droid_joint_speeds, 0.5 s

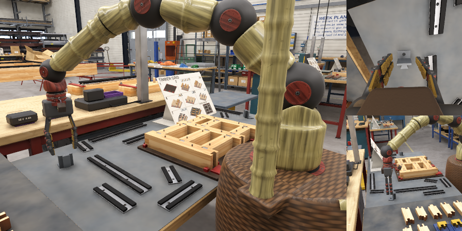R joints -35 45 23 54 0 58 34, 653 436 76, 0 0 -100, 2 -100 0, 68. Torso joints 204. Base. Camera -278 592 436, 78 -56 -27, -58 -82 0

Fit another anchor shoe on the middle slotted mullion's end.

[0.00, 0.12, 0.04, -0.03, 0.00, -0.11, 0.00, 0.49, 0.000, 0.000, 0.000, 0.000]
